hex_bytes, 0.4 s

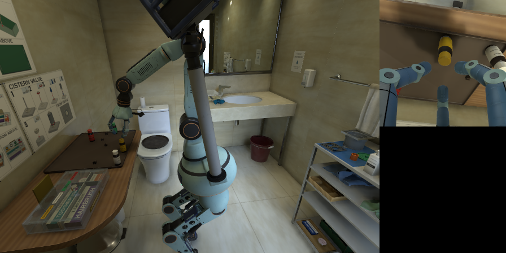R -364 398 829, -27 96 -1, -25 -8 -96, 39, tips 0 -27 147, 24 14 147, -24 14 146. Base. Camera 516, -1 41 91, 100 2 0

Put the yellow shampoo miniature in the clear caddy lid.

8617F795E7FA7F8811BA1800800800800800800800800800800800800
